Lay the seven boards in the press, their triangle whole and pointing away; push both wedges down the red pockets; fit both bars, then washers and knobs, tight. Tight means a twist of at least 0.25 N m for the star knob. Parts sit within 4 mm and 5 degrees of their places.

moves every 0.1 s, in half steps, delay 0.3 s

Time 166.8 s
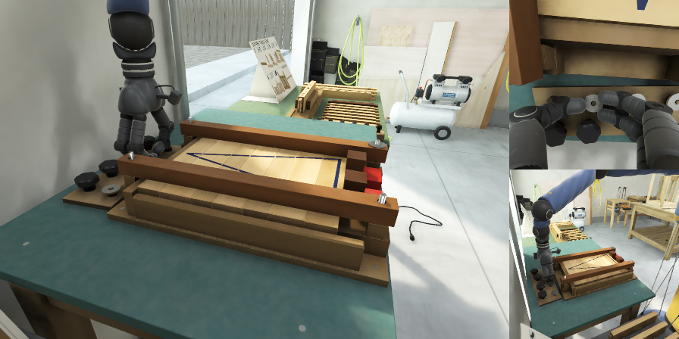C528 R444572398500600498469498405017t500476659i515515660m485516660e543433406

R529434512
R544430519e533448539
R555438527
R561450528
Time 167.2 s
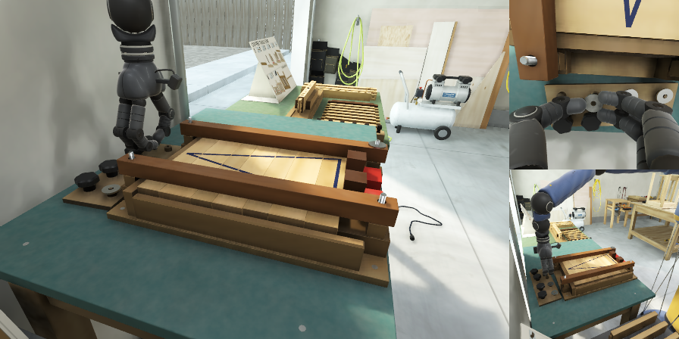C528 R446563399500600499469499405016t500476659i515515660m485516660e545427410

R560470527
R548484522
R533496514
R517504507
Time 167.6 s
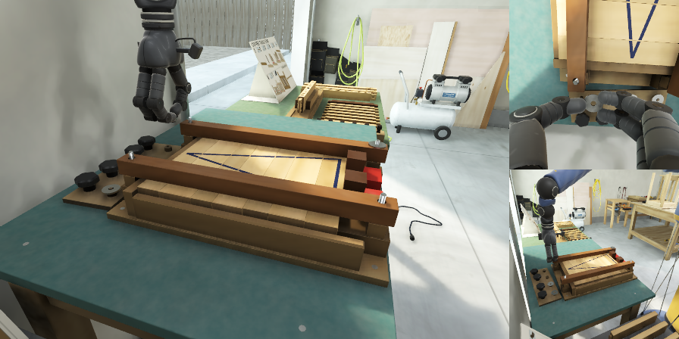C528 R456551404499600500469500405016t500476659i515515660m485516660e556416421

R509506500
R504506498
R501502497502500499500
R501498497
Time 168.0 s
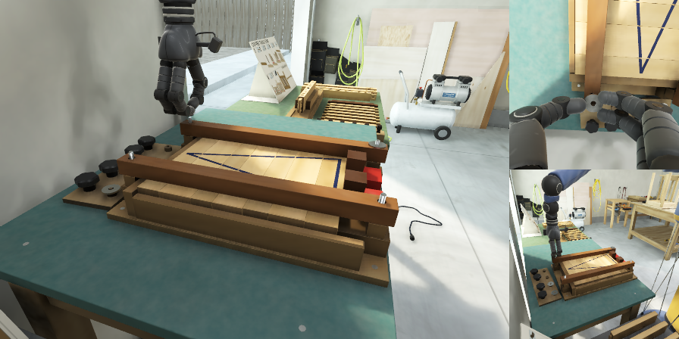C528 R465549409500600499469499405016t500476659i515515660m485516660e563414427

hold
hold
hold
hold
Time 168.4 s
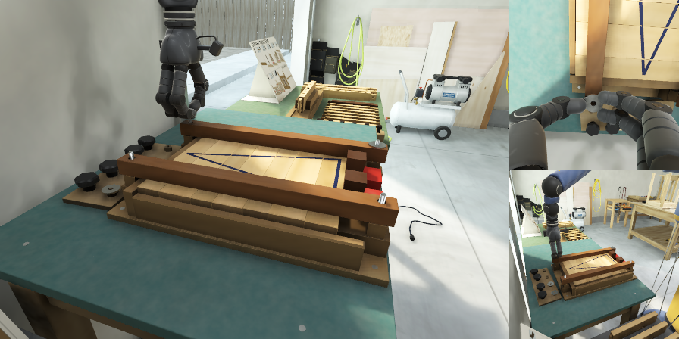C528 R465551409500600500469500405016t500476659i515515660m485516660e563415426

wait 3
R501500497
R501502497
R501502497
R501502497
R501504497
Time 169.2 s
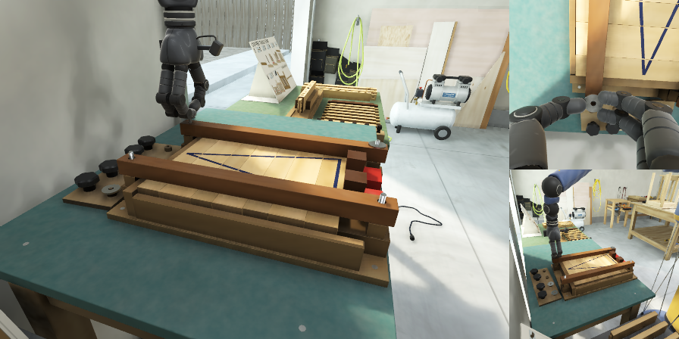C528 R465551409500600500469500405016t500476659i515515660m485516660e562415426

R501506497
R501506497
R501508497
R501506497
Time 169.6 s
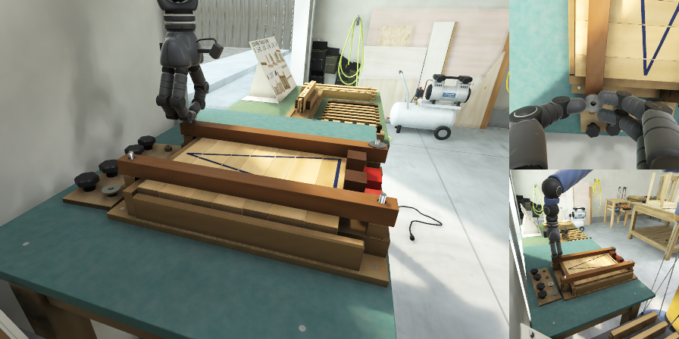C528 R465552409501600500469500405016t500476659i515515660m485516660e562416426

R501502497
hold
hold
R501496497t500501499i500499499m500499499
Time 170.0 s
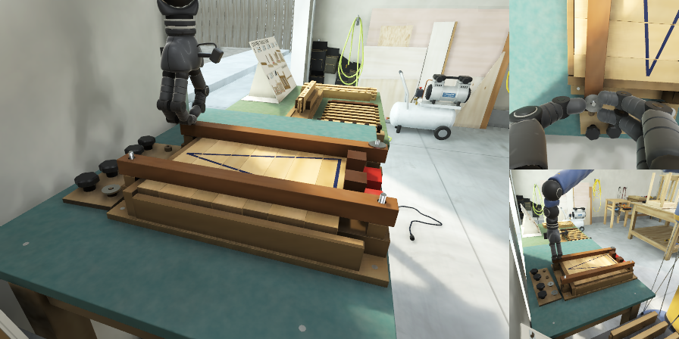C528 R465554409501600500469500405016t500476659i515515660m485516660e562418426

R501494497t500500499i500499500m500499500
Rt500498500i500502500m500502500
Rt500497500i500503500m500503500
R501496497t500496500i500505500m500505500
R501494497t500493500i500511500m500510500
R501488497t500495500i500511500m500510500
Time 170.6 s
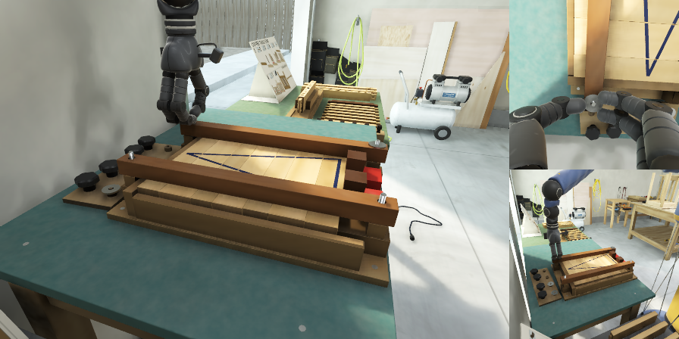C528 R465554409500600500469500405017t500476659i515515660m485516660e562418426

R500480496t500498500
R497474490
R490472485
R479480473e476496481
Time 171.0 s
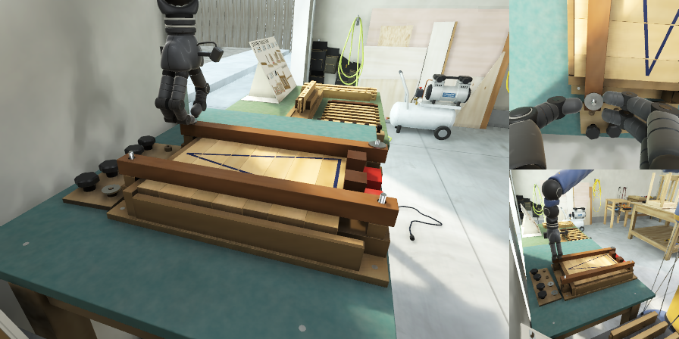C528 R465554409500600500469500405030t500470659i515523660m485523660e562417426

R466490459498500501500e462502468
R452510444
R439524433
R439542426
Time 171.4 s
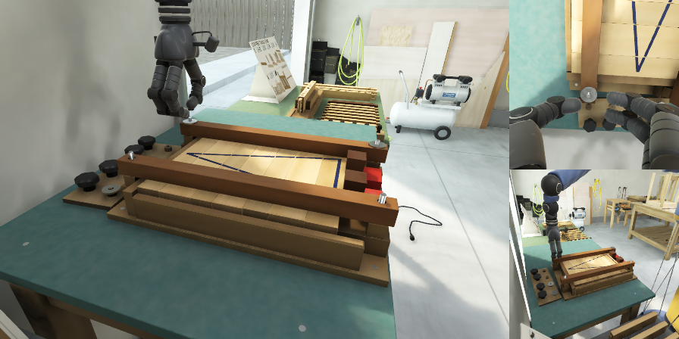C528 R463549406500600500469500405036t500469659i515528660m485528660e560414425

R439544429500500500500
R450544441
R461538453499500503500e456540449
R477530469e472528465
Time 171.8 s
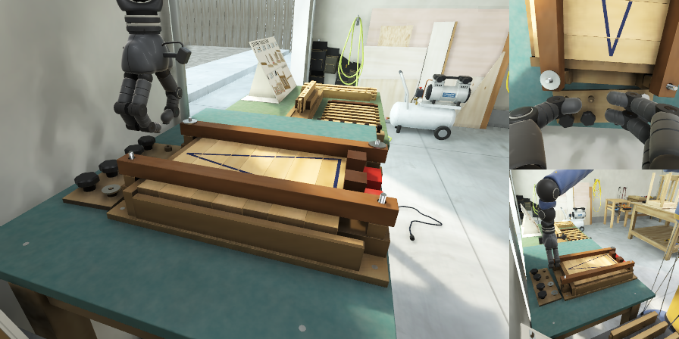C528 R450554392500600499469499405036t500469659i515528660m485528660e548420413

R488524482
R493514492
R499508494
R501502497
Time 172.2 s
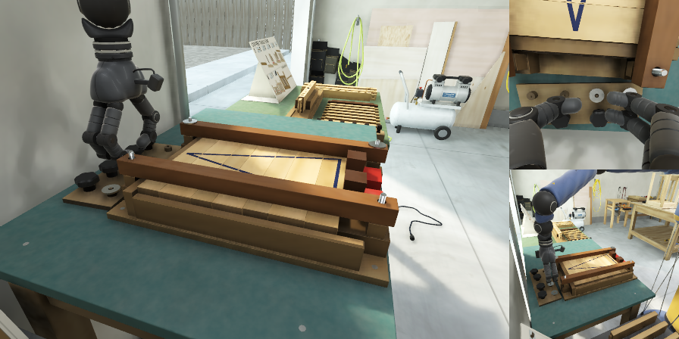C528 R441563382501600498469498405036t500469659i515528660m485528660e539428402

hold
hold
hold
hold
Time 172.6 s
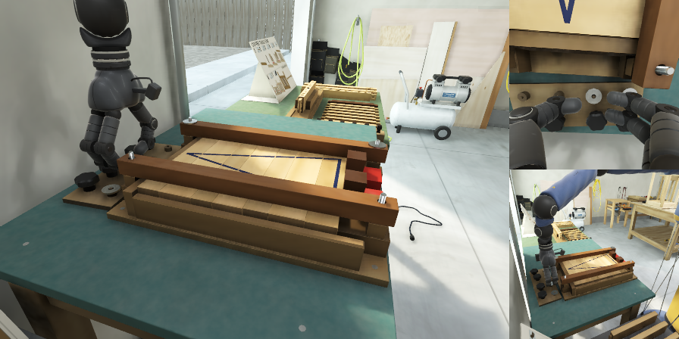C528 R440566381500600498469498405036t500469659i515528660m485528660e538430401

R503504496
R503512496
R503520496
R502526499
R502524499
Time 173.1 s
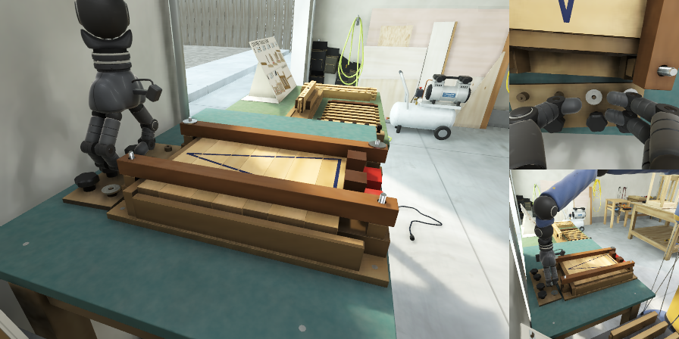C528 R440567381500600498469498405036t500469659i515528660m485528660e538430401

R501516497
R501506497
hold
hold
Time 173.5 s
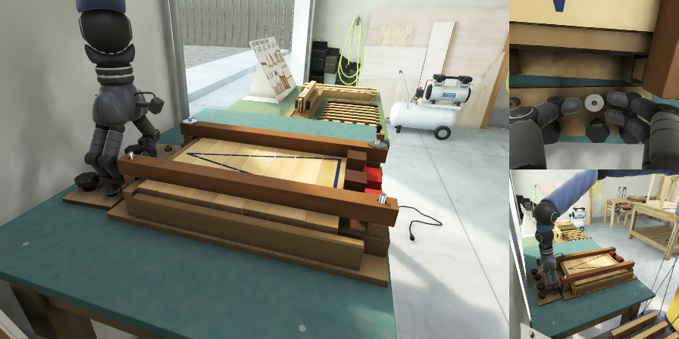C528 R441572381500600498469498405036t500469659i515528660m485528660e537434399

Rt500506500i500496500m500496500
Rt500507500i500495500m500495500
Ri500495500
Rt500503500i500495500m500495500
Ri500495500m500495500
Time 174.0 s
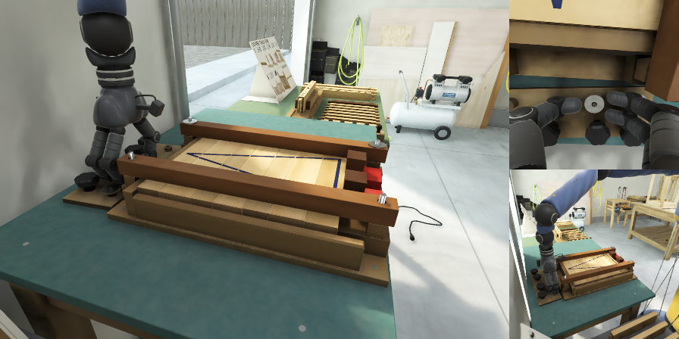C528 R441573381500600498469498405035t500471659i515528660m485528660e537435399

Rt500502500i500495500m500495500
Rt500498500i500495500m500499500
Rt500499500i500499500
Rt500501498m500499499
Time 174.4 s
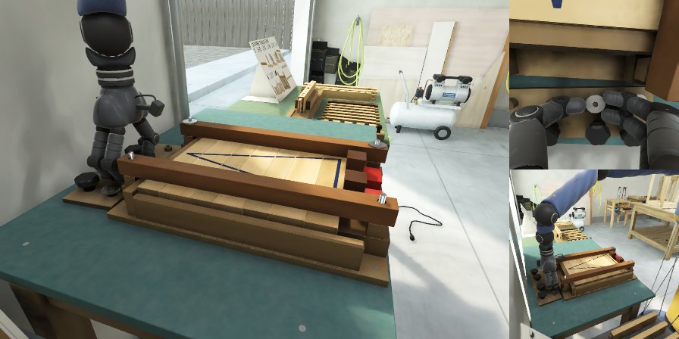C528 R441573381500600498469498405022t500477659i515521660m485521660e537435399

Rt500503498i500499499m500498499
Rt500502499i500500499
Rt500502500i500498499m500498500
Rm500497500
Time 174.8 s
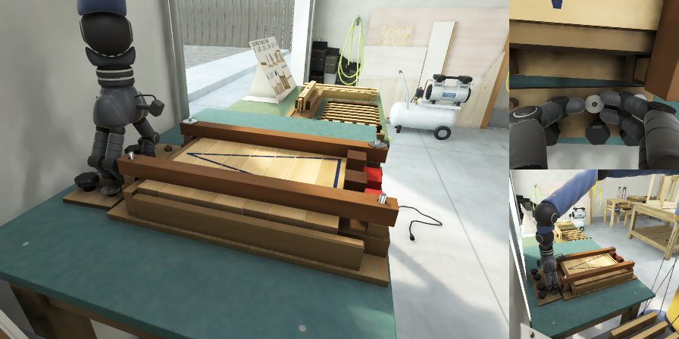C528 R441573381500600498469498405021t500476658i515519660m485520660e537435399

R501492497t500503500
R501486497m500497499
R501476497t500503499i500498500m500497499
R503464496
R503446496502500499500t500503499
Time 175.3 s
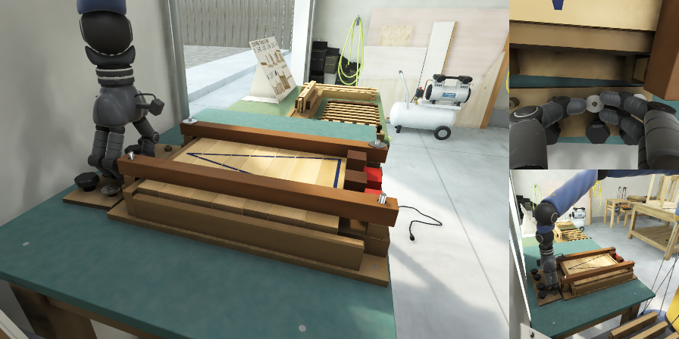C528 R441572381500600498469498405019t500477658i515518659m485519660e537435399

R506432494
R519426485502500499500e506452515
R535428481e516450525
R555442472
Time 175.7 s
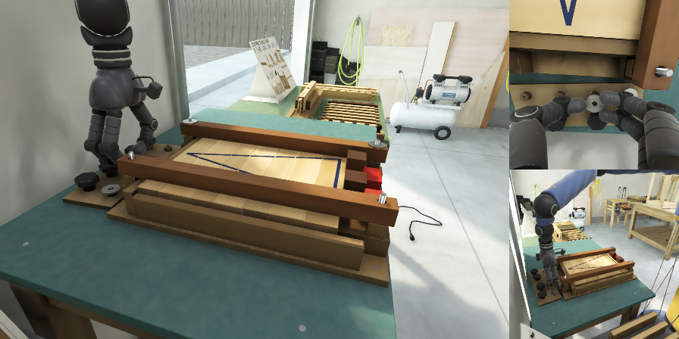C528 R441563381500600499469499405018t500478659i515517660m485519660e538430401

R575460462
R592478452501500497500e539484543
R605492446e541492542
R609496441
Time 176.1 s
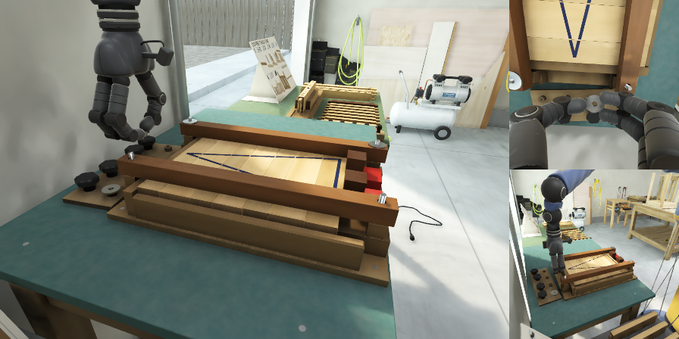C528 R451550376499600500469500405018t500478659i515517660m485519660e544418409

R608494444e542500539
R610494443
R610496443
R610498443e533506528
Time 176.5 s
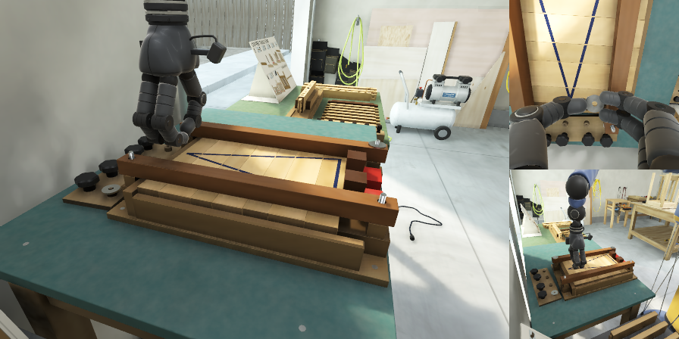C528 R473548365499600501469501405018t500478659i515517660m485519660e554415420

R610496443e528502523
R612496442
R610494443e520504516
R610498443
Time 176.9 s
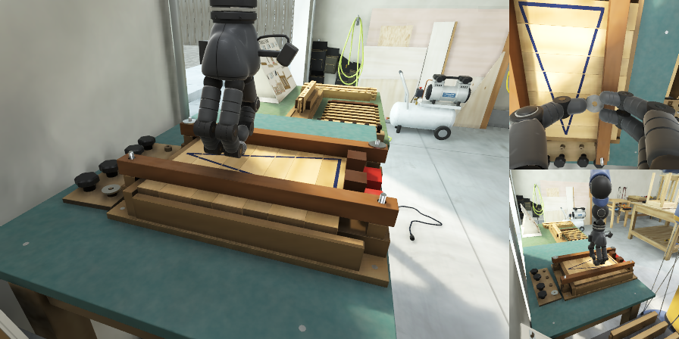C528 R495547355499600501468500405018t500478659i515517660m485519660e563415427

R607496442499500498500e511510508
R602498445e504510503
R590500452e498516501
R574506460e497520499
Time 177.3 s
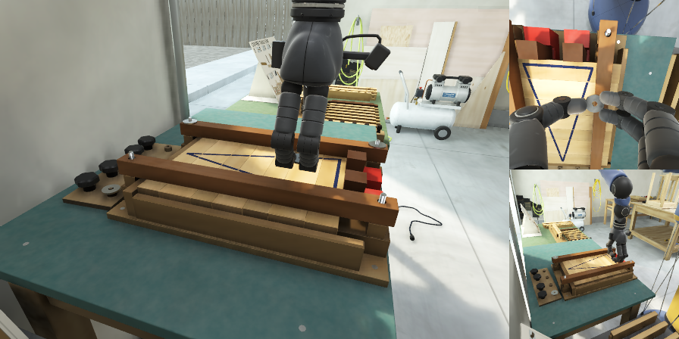C528 R523546342500600500468500405018t500478659i515517660m485519660e567416430

R556510470e496518497
R537516480
R520514487
R510510493
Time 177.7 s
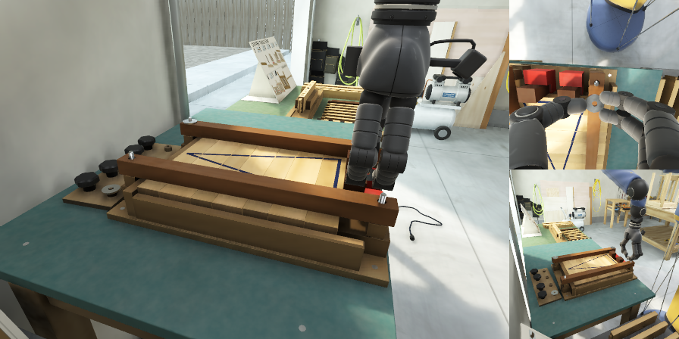C528 R540546333500600500468500405018t500478659i515517660m485519660e566418429

R504508495
hold
hold
hold
